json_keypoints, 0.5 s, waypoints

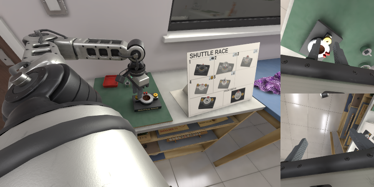R 318 -125 372, 0 0 -100, 0 100 0, 110. L 284 372 93, 0 0 -100, 3 100 0, 33. Base. Head 55 45. Camera 87 67 451, 41 58 -70, 82 -57 0
{"right": {"points": [317.5, -125.5, 491.9, 317.6, -190.3, 371.8, 317.6, -60.3, 372.0]}, "left": {"points": [283.4, 371.3, 212.6, 284.4, 397.9, 92.6, 282.7, 345.3, 92.5]}, "base": [0.0, 0.0, 0.000], "head": [0.958, 0.779]}

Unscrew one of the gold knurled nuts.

{"right": {"points": [317.6, -125.5, 491.9, 317.6, -190.3, 371.8, 317.6, -60.3, 372.0]}, "left": {"points": [283.4, 371.3, 192.8, 287.7, 397.6, 72.8, 279.6, 345.6, 72.7]}, "base": [-0.2, 0.0, 0.000]}
